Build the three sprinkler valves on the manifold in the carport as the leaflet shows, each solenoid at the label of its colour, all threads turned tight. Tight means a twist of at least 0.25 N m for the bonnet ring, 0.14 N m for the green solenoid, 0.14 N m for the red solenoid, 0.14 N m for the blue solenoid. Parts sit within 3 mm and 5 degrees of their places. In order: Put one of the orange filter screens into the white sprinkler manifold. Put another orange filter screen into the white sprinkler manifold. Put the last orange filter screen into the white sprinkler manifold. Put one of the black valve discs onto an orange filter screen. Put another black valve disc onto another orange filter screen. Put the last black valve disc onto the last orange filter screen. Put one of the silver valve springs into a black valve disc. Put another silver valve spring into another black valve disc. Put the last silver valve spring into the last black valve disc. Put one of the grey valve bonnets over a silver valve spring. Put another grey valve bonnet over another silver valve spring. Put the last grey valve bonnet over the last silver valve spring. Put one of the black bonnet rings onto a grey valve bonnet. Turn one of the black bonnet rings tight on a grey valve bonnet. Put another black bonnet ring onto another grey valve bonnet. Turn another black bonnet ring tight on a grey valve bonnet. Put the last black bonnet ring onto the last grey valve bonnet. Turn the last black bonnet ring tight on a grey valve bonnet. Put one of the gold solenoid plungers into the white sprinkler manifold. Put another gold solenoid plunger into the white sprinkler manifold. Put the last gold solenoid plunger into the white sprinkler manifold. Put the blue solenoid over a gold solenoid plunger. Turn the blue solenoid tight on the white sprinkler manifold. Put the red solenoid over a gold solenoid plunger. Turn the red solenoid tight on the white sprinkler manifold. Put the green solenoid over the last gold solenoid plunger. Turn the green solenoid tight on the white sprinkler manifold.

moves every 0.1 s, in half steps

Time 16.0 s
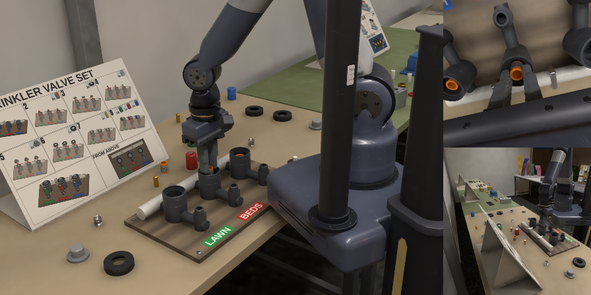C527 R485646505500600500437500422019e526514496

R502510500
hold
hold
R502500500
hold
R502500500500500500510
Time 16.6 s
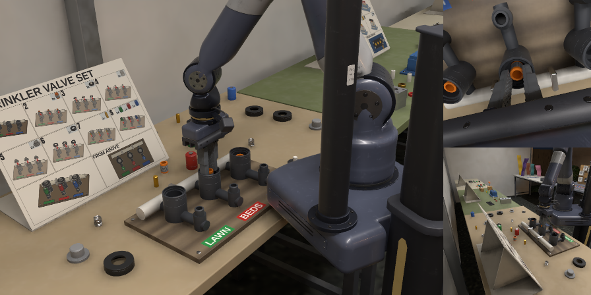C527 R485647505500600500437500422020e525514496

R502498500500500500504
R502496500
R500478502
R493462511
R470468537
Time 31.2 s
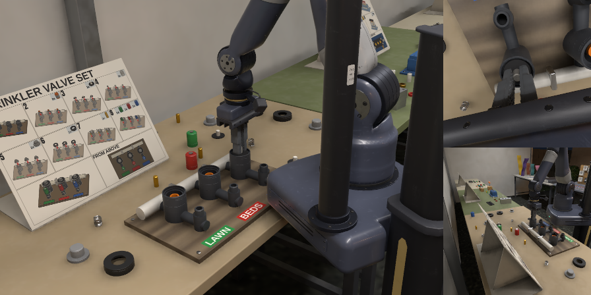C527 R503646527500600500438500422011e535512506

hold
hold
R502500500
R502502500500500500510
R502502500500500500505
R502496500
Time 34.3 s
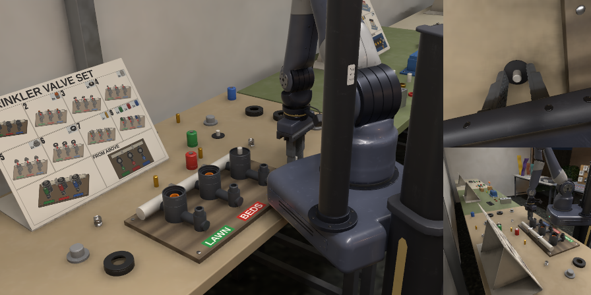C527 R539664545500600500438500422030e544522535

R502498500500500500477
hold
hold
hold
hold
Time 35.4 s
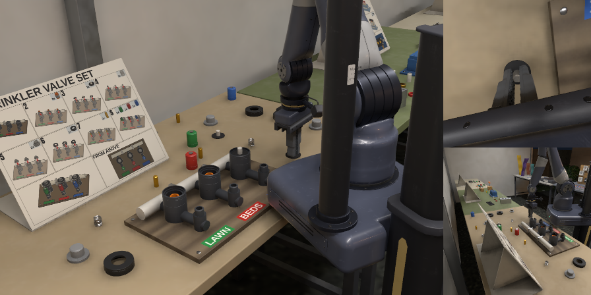C527 R536656543500600500438500422011e546515525

R433432452
R429436448
R424442445
R420450443
R416470440
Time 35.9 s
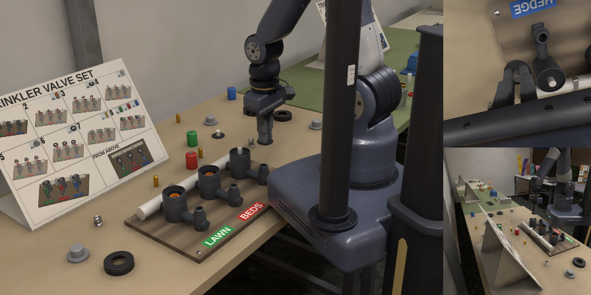C527 R517640528501600501438501422011e548507501

R413488436
R409496435
R409498435
R412500438
R422504445
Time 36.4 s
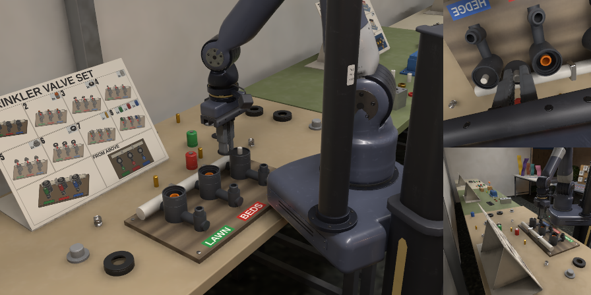C527 R493638511501600501438501422011e538509496

R444514462
R470522479
R491516493
R498506498500500502500
hold
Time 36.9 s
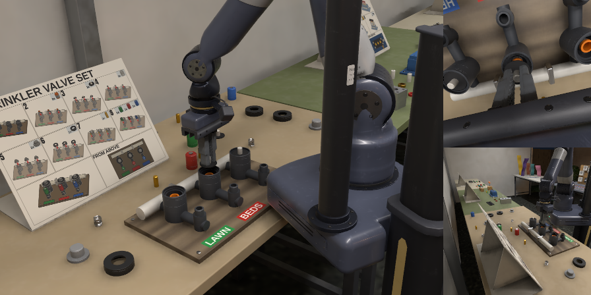C527 R485641505500600500438500422011e530512495

hold
R502508500
R502518500
R502520500
R502518500
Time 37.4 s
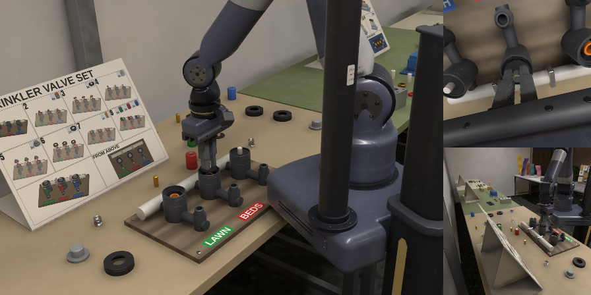C527 R485644505500600500438500422011e528513495

R502516500
R502512500
hold
hold
hold
R502500500
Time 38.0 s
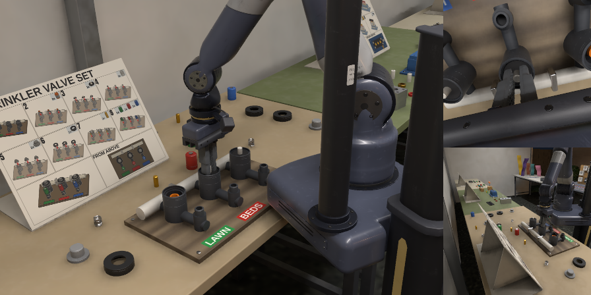C527 R485647505500600500438500422011e525514496

R502502500500500500510
R502500500500500500505
R502496500
R502480500
R503462506
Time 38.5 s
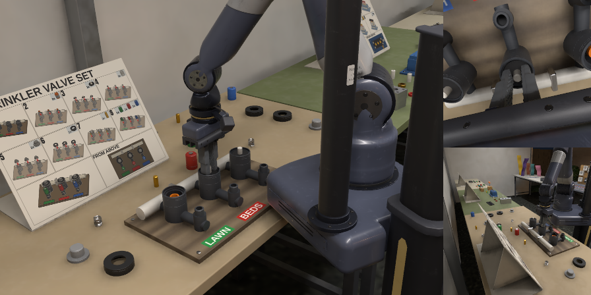C527 R485646505500600500438500422016e526514495

R504458533
R507466563500500500514
R506486587
R507502601
R509512604
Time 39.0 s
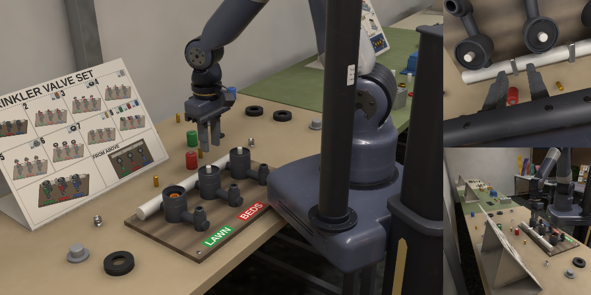C527 R486639522500600500438500422030e531512502

R508514606
R509518604
R509520604
R509520604
R509520602502500500486
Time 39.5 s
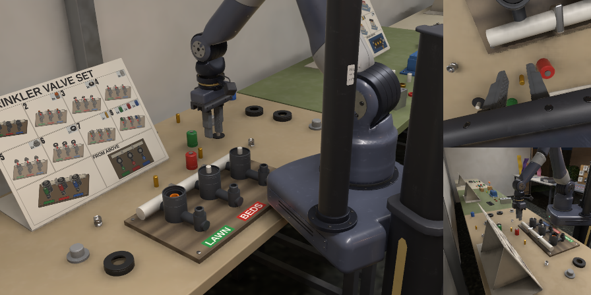C527 R487644551500600499438499422030e527519518

R507522599
R507522599
R509522602
R509522602
R507522595
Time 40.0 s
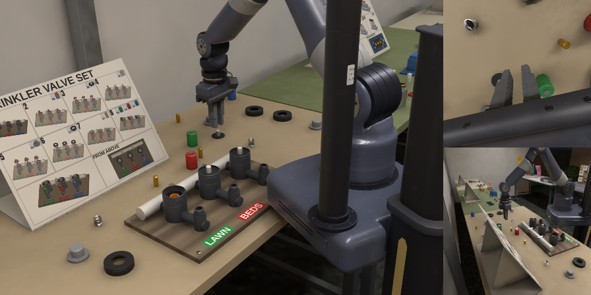C527 R488650578500600499438499422016e525530535

R507524585502500500514
R506526557
R503524527
R501514508
hold
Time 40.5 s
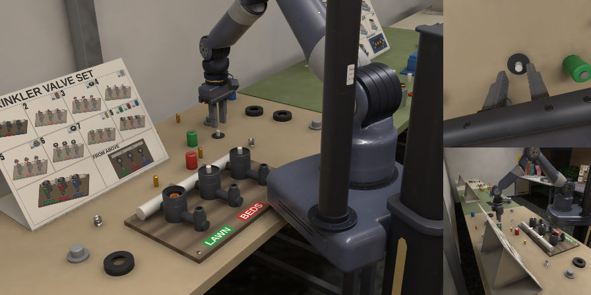C527 R488657592500600500438500422030e524538544

R502498498500500500500
R502498498
R502500498
R498510498
R496520498
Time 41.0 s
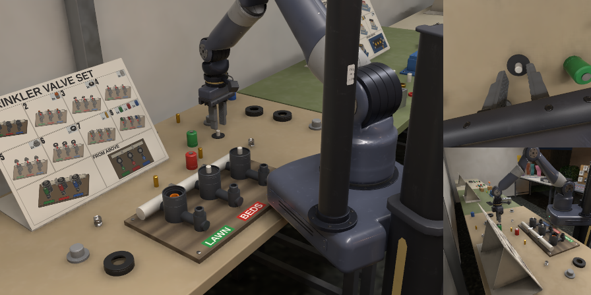C527 R488658592500600500438500422030e523539544

R498526500
R500526500
R500520498
R500514498
hold
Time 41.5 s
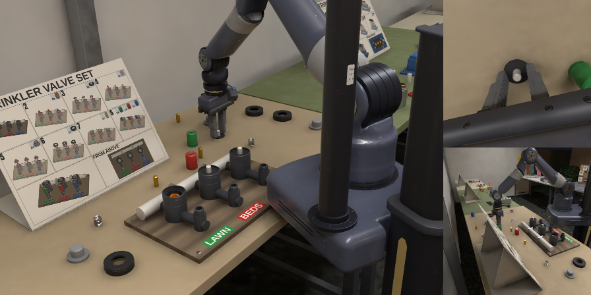C527 R487664592500600500438500422030e521543546

hold
R502498500500500500477
hold
hold
hold
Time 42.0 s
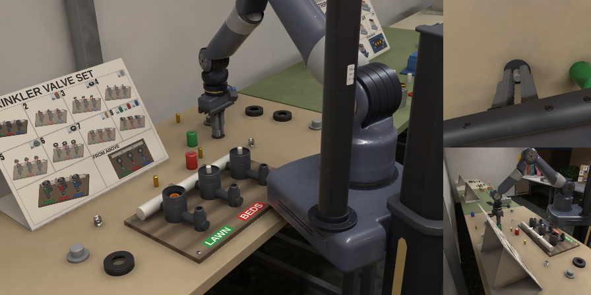C527 R487665592500600500438500422011e521543547

hold
hold
R502494498
R500478496
R499462488
R495458457
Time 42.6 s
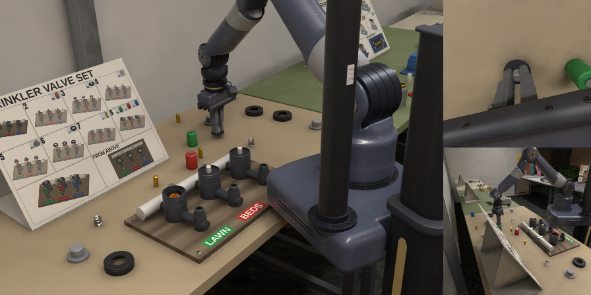C527 R487660591500600500438500422011e522540544

R488462426
R482468409
R481474403
R479476399
R479474399
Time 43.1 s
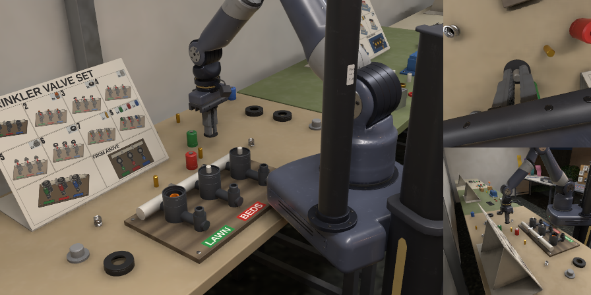C527 R483652567500600500438500422011e521528529

R481476401
R481476401
R481476401
R481476401
R481474399
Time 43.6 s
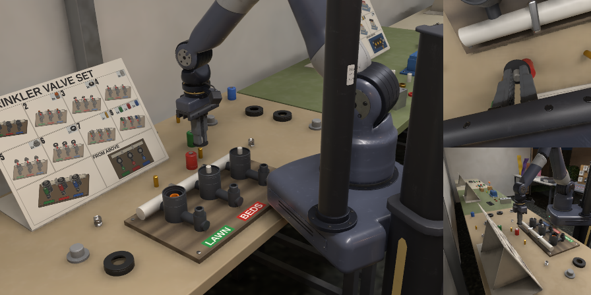C527 R477646540500600500438501422011e522520513

R481474401
R481476401
R481478401
R481484401
R479486401
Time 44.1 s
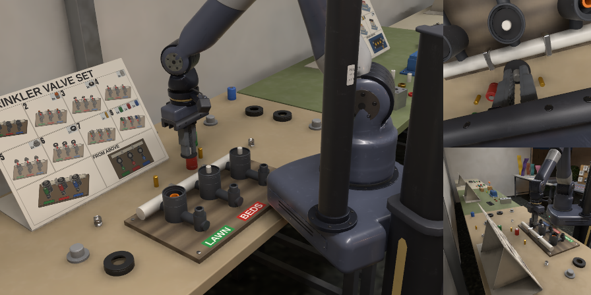C527 R472640513500600501438501422011e524515498

R481490399
R481492399
R480496405
R482500413
R488508442
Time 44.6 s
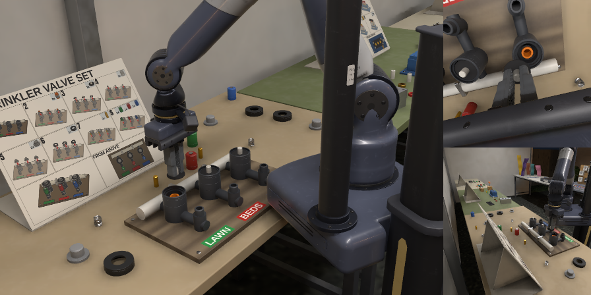C527 R467639487501600501438501422011e522515487

R495516469
R499514490
hold
hold
hold
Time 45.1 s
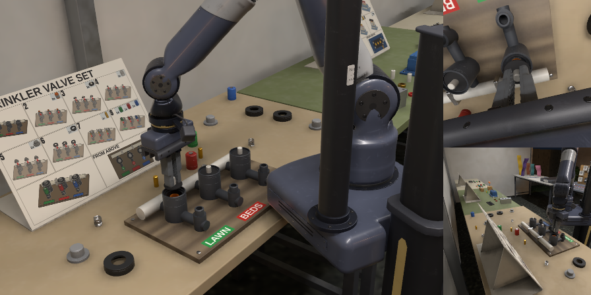C527 R467641483500600500438500422011e520516485

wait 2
R500508502
R502518502
R502522502
R502518502500500502500
R502514500
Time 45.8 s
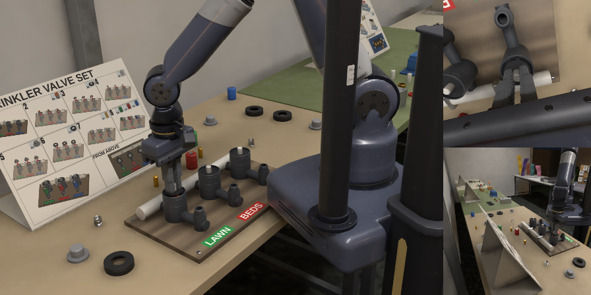C527 R467645483500600500438500422011e517518485

R502510500
R502506500
hold
hold
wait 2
R500500500500500500510
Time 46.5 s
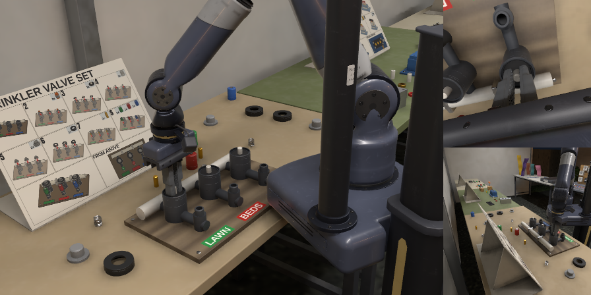C527 R467647483500600500438500422011e516519485

R500500500500500500505
hold
hold
R502496500
R502476500
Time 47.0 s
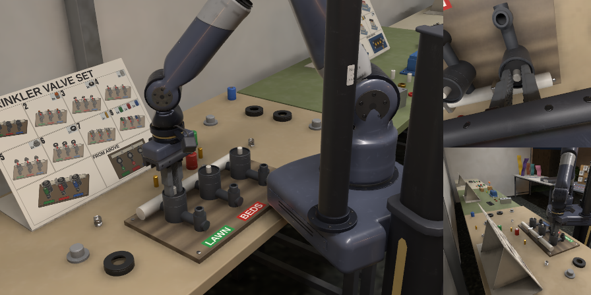C527 R467647483500600500438500422016e516519485

R496458502
R466460502
R431474502500500500518
R407500502
R399522501
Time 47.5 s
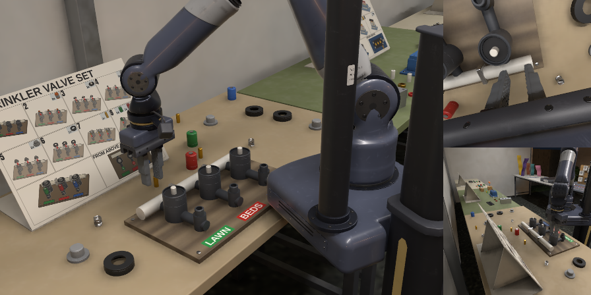C527 R453640483500600500438500422029e513521485

R401538501
R405542501500500500482
R409546502
R419548501500500502504
R446542500
